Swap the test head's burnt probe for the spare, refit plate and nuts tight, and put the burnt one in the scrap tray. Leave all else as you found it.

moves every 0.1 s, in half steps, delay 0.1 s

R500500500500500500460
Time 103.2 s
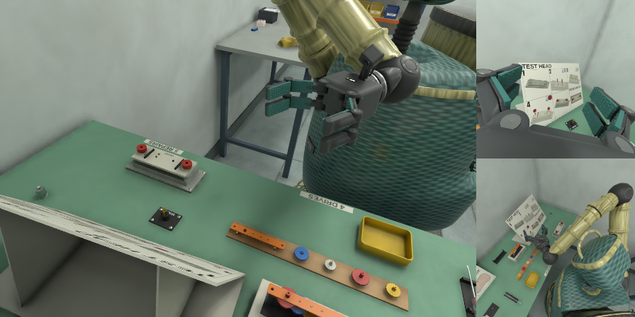C539 R523551342415507448448508585112e507492457

R493506506505500497460
R479516516514498490460
R462528528525498483460
R448538540535496476466
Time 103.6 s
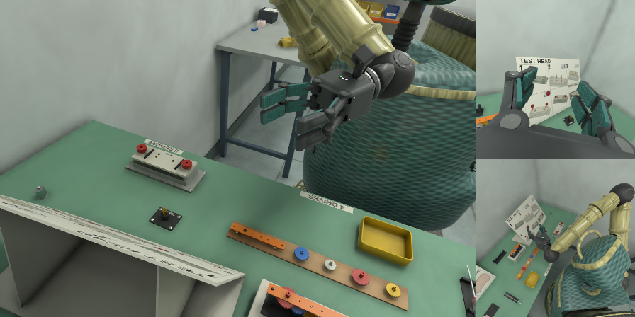C539 R520553344416515448448504585071e505493460

R443544544541494473500
R442546546541492473500
R444546546540490471500
R444544546538490472500
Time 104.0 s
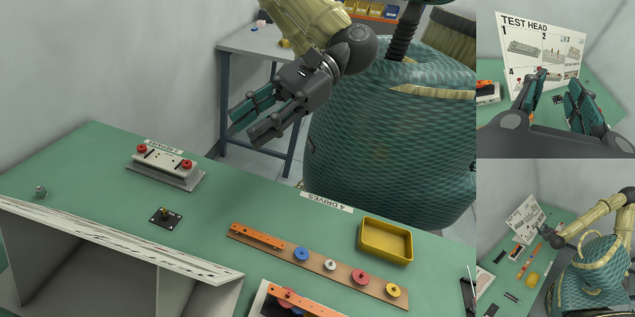C539 R508563354424546453443490582042e496501478

R446542545538488470500
R447542543538488470500
R448540540536486470500e465554548
R450540540536484470500e463558541
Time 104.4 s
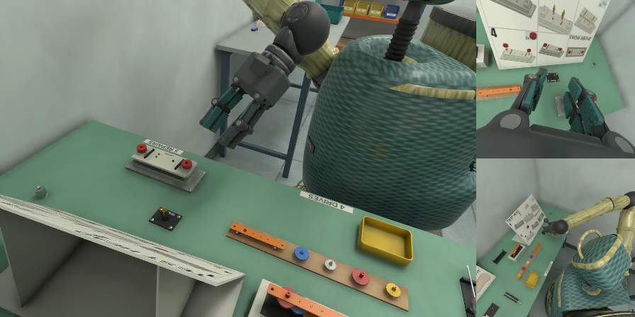C539 R496573364442574465433482572042e488511494

R450538540533484469500
R452536539533484467500
R454536537533482467500
R454536537531480467500
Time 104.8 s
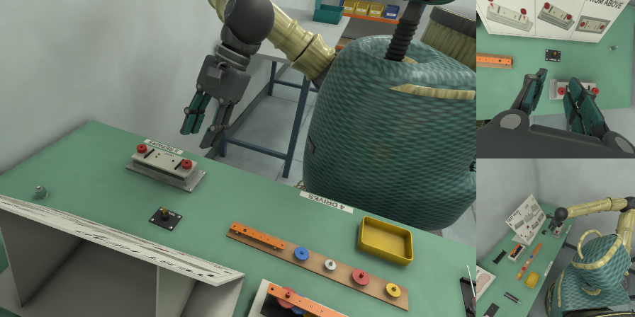C539 R485581373467592479420485558042e480523502

R456542536528480466500
R456548538526480466500
R464554530520486474500e472558495
R479560516512492484500
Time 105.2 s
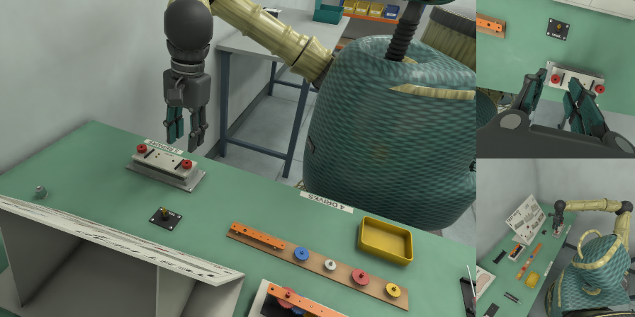C539 R475591381495600496410497543042e474535503

R491550506506496492500
R498528501
R500512500
hold
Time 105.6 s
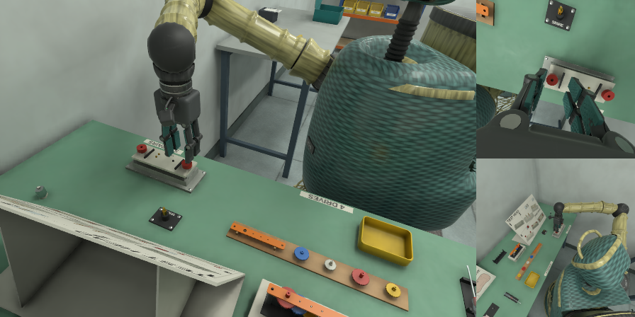C539 R474600383500600500408501540042e471543503

R500502500
hold
hold
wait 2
R507500496
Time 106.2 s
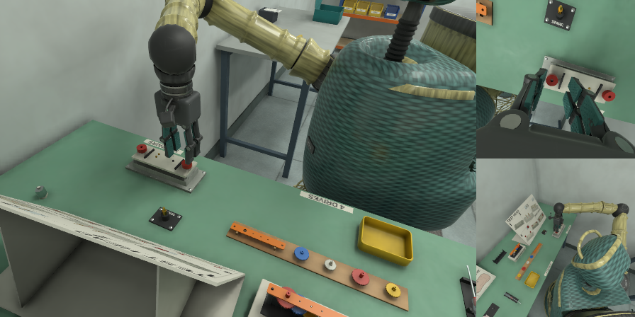C539 R474601383500600500408500540042e470543503

R513502493
R509510494
R501522498
R500528500
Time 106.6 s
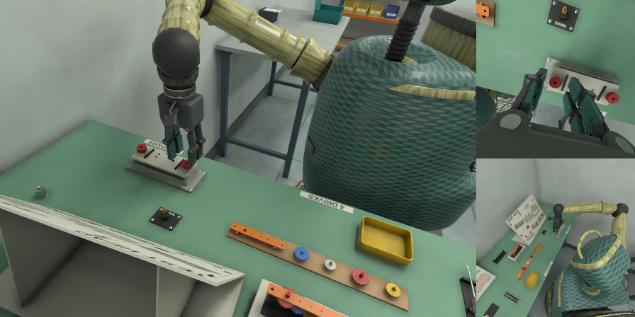C539 R475602382500600500408500540042e470543502

R502524499
R501518498
R500514500
R500510500
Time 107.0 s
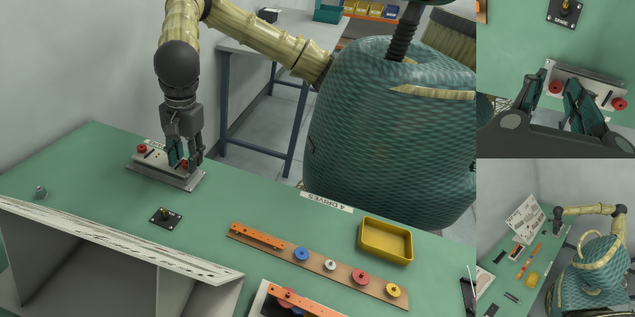C539 R475608382500600500409500540042e469545501

hold
hold
R500500500500500500460
R500502500500500500460
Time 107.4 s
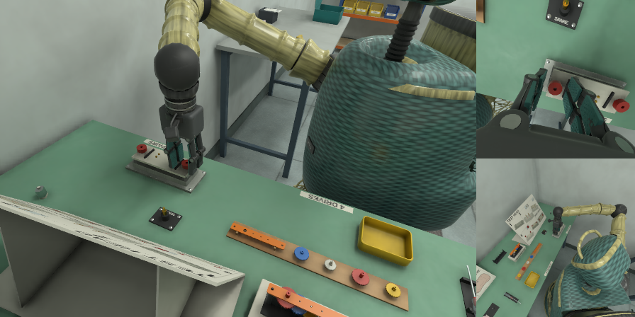C539 R475608382500600500408500540042e469546501

R500500500500500500460
hold
hold
hold
R500500500500458500500e491522498
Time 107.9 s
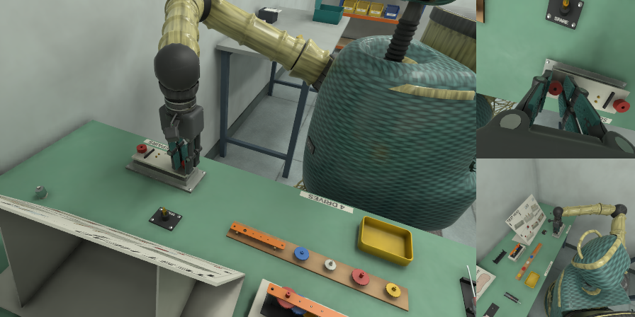C539 R475609382500600500408500540024e469546501

R500500500500414500500
R500498500500400500500
R498498501501400502500e487538499
R498498501501400502500
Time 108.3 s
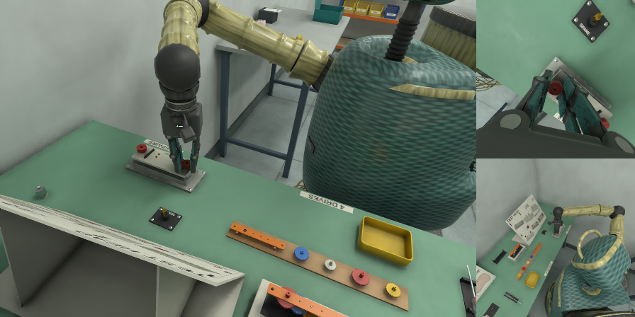C539 R476609382500600500400500490024e467551501

R496498499500400500500
R496498499501400502500
R494498500501408502510e491532496
R493498498499442502503
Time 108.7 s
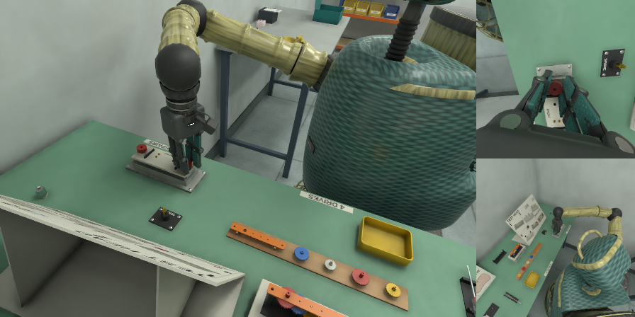C539 R476609382501600500435501424023e465558501

R491500498498480501500
R479500506500496500500
R459498509
R468498512
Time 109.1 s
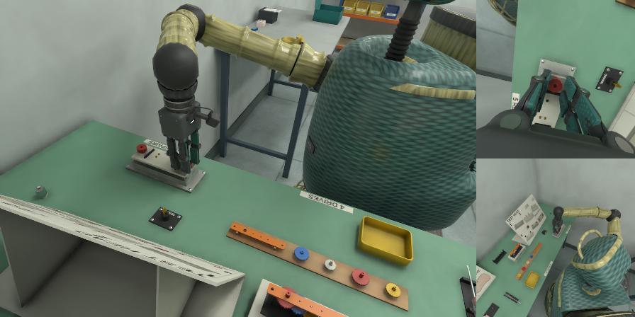C539 R474608383501600500457500410028e464562502

R498500507
R544498485
R576498466
R553498466
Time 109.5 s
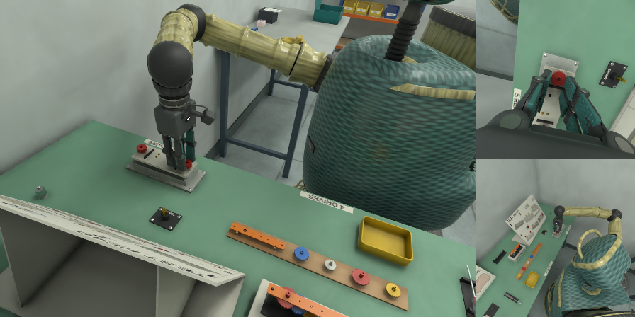C539 R474608383501600500457500410027e464561502

R506500482
R453498508e499512513
R418498527e501520537
R439498528
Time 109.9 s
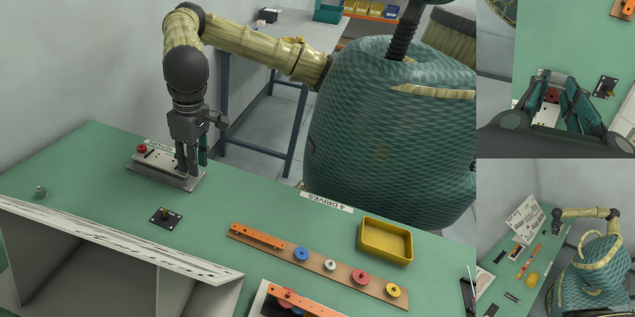C539 R478608381501600501456501410029e464560499

R485500514
R540500486
R574498466
R552498468
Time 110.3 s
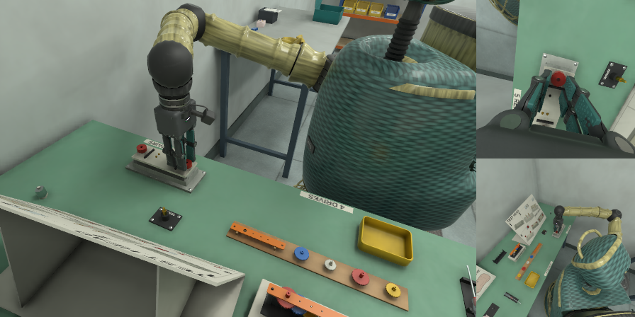C539 R474608383501600500457500410027e464561502

R506500482
R453500508e499514513
R418498527e501520537
R437500527e503514536
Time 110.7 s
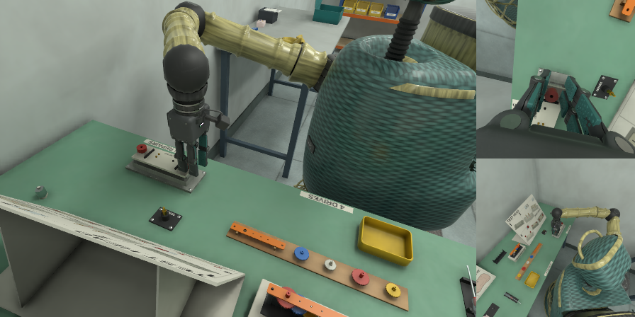C539 R478608381500600501456501410029e464560499

R483500515e503504520
R540500488e500494492
R574498466e496488462
R551498466
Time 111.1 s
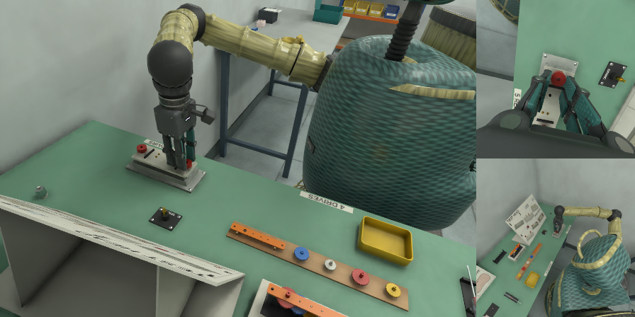C539 R474608383501600500457500410027e464561502

R506500482
R453498508
R418498527
R437498527
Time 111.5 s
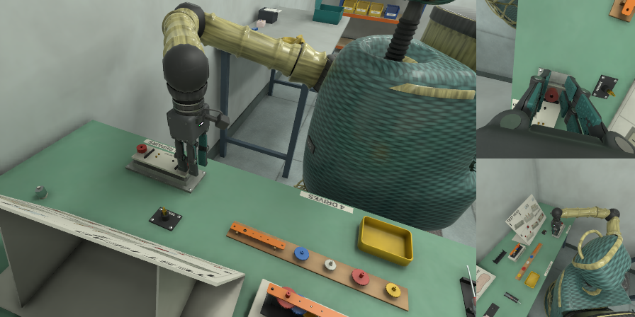C539 R478608381501600501456501410029e464560499

R483500513
R540500488
R574498468e496490462
R552498468e495496464
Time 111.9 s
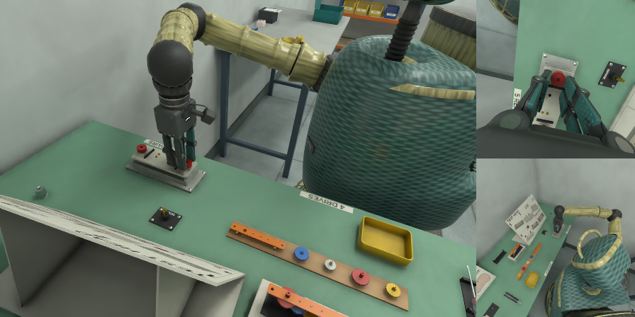C539 R474608383501600500457500410027e464561502

R505500480
R451500509
R416500528
R437500527
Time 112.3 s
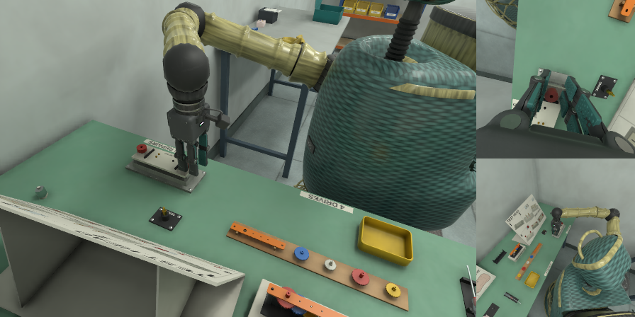C539 R478608381501600501456501410029e464560499

R483500515
R540500488e499496490
R572498467e496490462
R551500466e496492460
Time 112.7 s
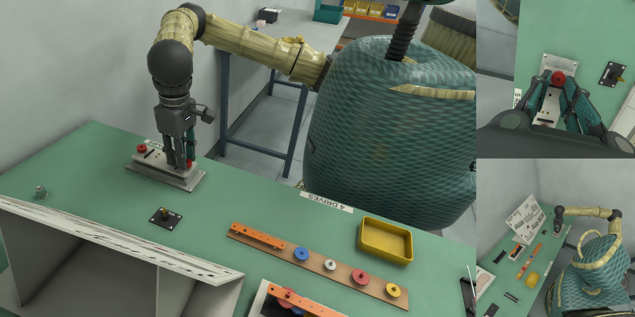C539 R474608383501600500457500410027e464561502

R506500482e497498482
R453500508e500510515
R418500527e502518539
R437500529
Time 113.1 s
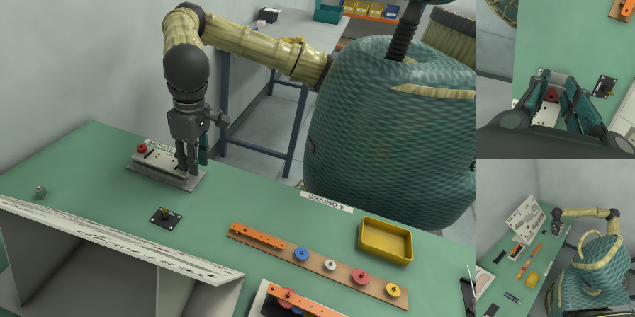C539 R478608381500600501456501410029e464560499

R483500515
R538500486
R572500469
R553500472
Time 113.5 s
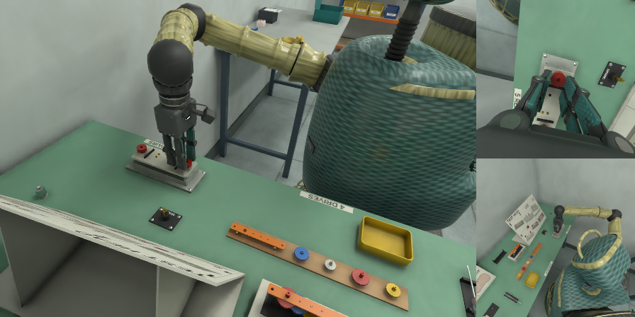C539 R474608383501600500457500410027e464561502

R513498486
R477500506
R458500515
R464500511
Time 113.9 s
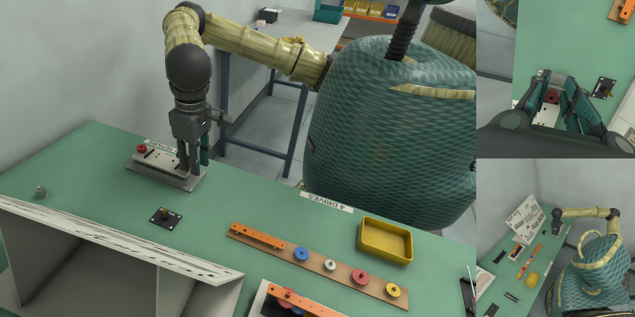C539 R480607380500600500456500410028e464559498

hold
hold
hold
R498500499500500500472
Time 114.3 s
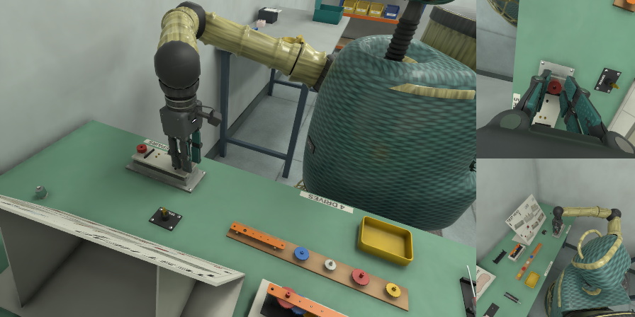C539 R476607382500600500456500410027e464560501

Re498508501
hold
hold
R497500495498484501500
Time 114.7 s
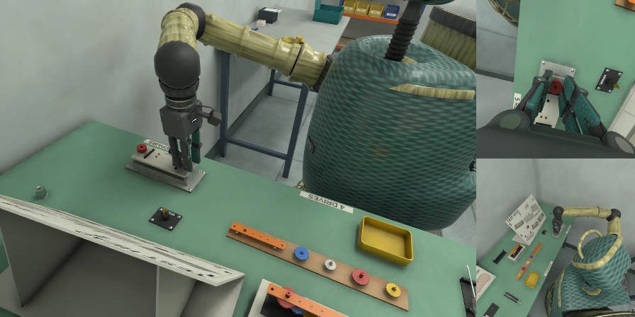C539 R476607382501600501456501410023e464561500

R497498495498456501500
R497496495498438501500
R497494495498432501500e495522495
R497492495498446501500
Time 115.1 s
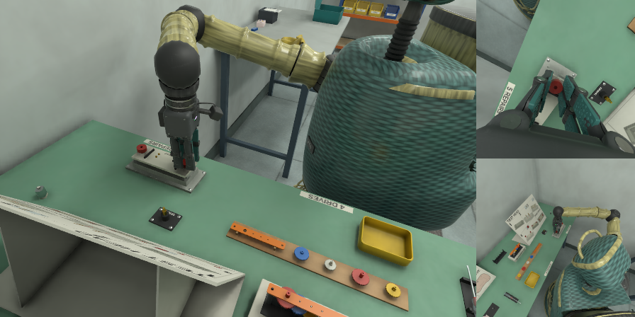C539 R476607382501600501490501401022e464562500

R497492495498474501500
hold
hold
R498496494
R498500494498500501510
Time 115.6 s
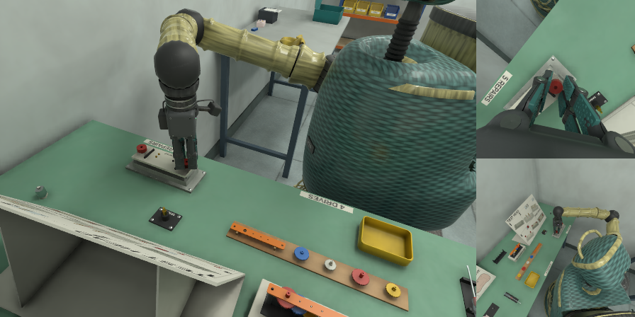C539 R476607382501600501508501400022e463565500

R498500494498500501504
R493500496
R477500498
R461500492
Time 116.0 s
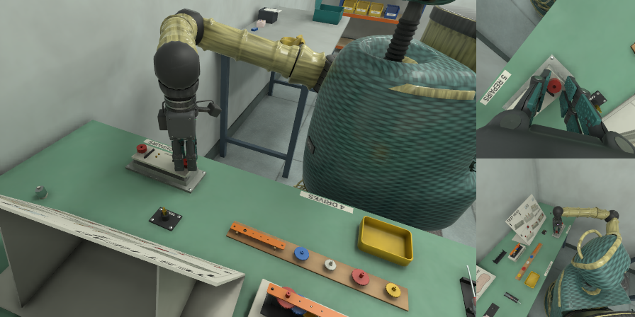C539 R475607382500600501508501400027e463565500

R467500498
R494500510
R545500513e502502514
R580500512e501498504
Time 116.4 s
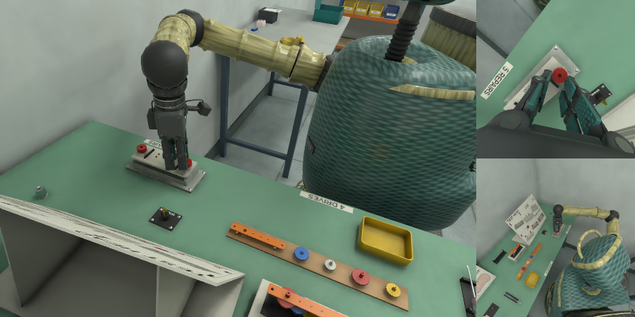C539 R470607382501600500508500400027e463565501

R560500501
R514500490
R455502487
R418502488
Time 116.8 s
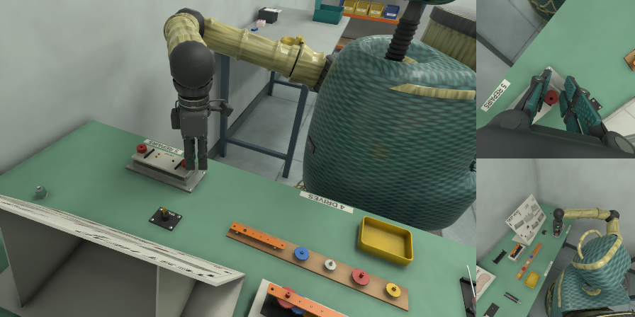C539 R481607383500600500508500400028e463565500

R437502498
R484502508
R543500514e502502514
R582498512e502496506
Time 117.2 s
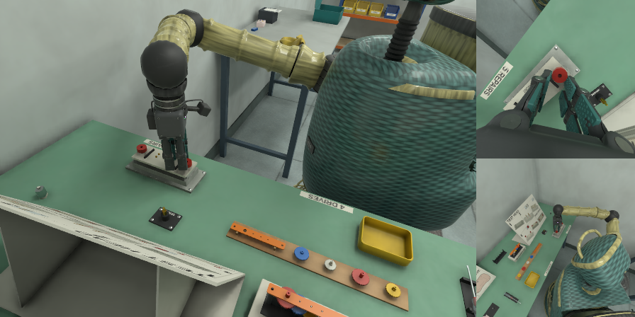C539 R470608382501600500508500400027e463566501

R562500500
R516500490
R455500485
R418500488
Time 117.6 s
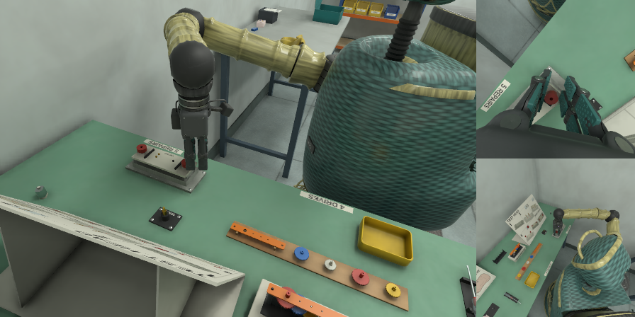C539 R481607383500600500507500400028e463564500

R437502498
R482502509
R543500514e502502514
R582498512e501496504
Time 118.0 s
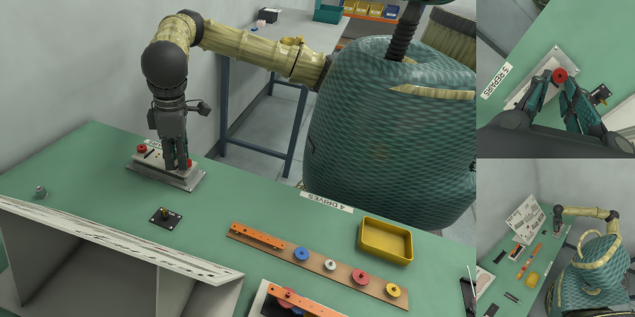C539 R470608382501600500508500400027e463565501

R562500507
R518500497
R478502493
R459500494
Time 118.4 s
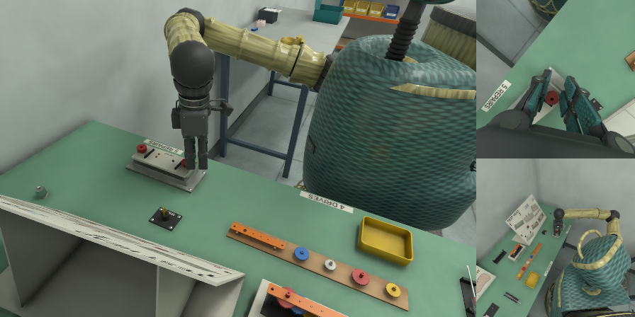C539 R482607383500600500508500400027e463565501

R470498497
hold
hold
R500500500
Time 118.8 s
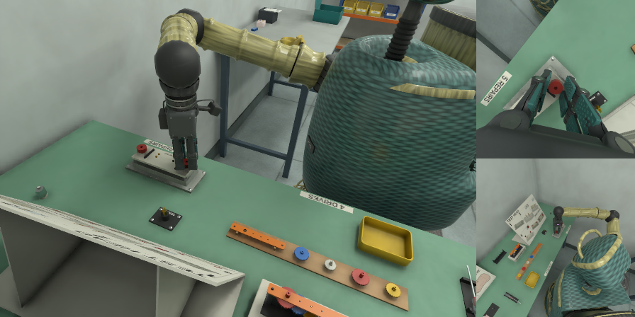C539 R476607383501600500508500400027e463565501

R500500500500500500473
hold
hold
hold
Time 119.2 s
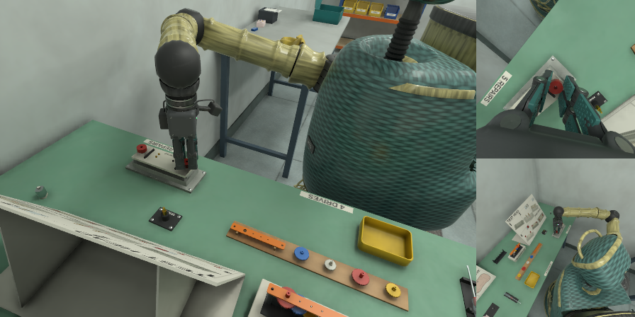C539 R476607383501600500508500400023e463565501

R500500500500496500500
R502498499500472500500
R502496499500446500500e497516495
R502496499500434500500
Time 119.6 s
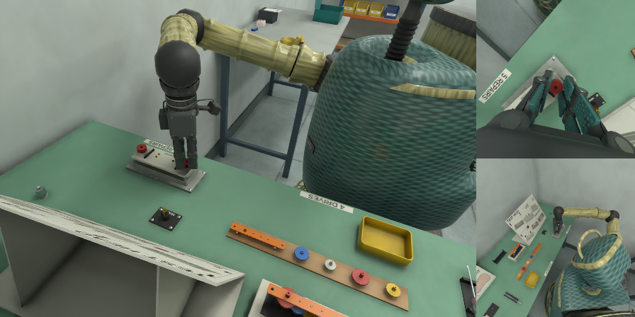C539 R476607382500600500517500401022e463565501

R500496500500436500500
R500496500500462500500
R502498499500488500500
hold
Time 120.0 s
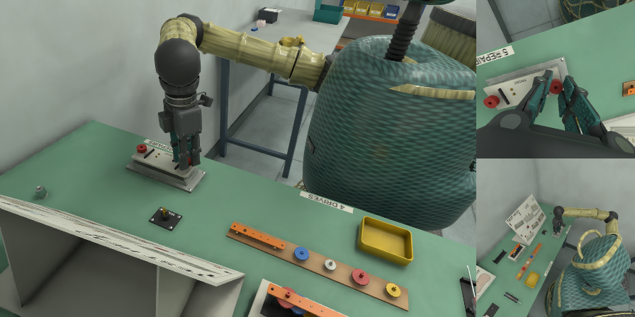C539 R476606383500600500556500417022e462568500

hold
R499496498500500500500
R500490500
R502482499
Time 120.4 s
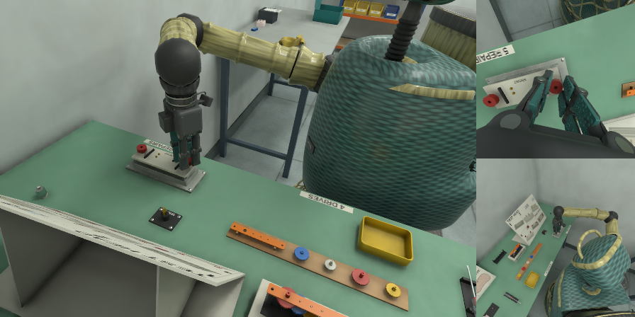C539 R476606382500600500556500417022e462568500

R504478499500504500500e508462500
R518486491500528500500e512444499
R536494480500554500500
R549500475500570500500
